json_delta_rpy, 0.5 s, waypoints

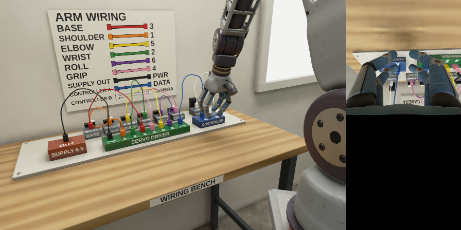R 548 -458 103, 18 -21 -96, 77 64 0, 24, tips 18 -20 147, 18 20 146, -18 20 147, -18 -20 147. Camera 481 345 376, 24 -91 -34, -97 -24 -4

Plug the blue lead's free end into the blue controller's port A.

{"arm": {"position": {"x": 11.6, "y": 75.8, "z": 87.1}, "rotation": {"roll": -7.9, "pitch": -6.4, "yaw": 0.4}, "grip": 0.26, "thumb": {"thumb_x": 0.0, "thumb_y": -3.8, "thumb_z": 0.0}, "index": {"index_x": 0.0, "index_y": 3.5, "index_z": 0.0}, "middle": {"middle_x": 0.0, "middle_y": 3.4, "middle_z": 0.0}, "ring": {"ring_x": 0.0, "ring_y": -3.4, "ring_z": 0.0}}}
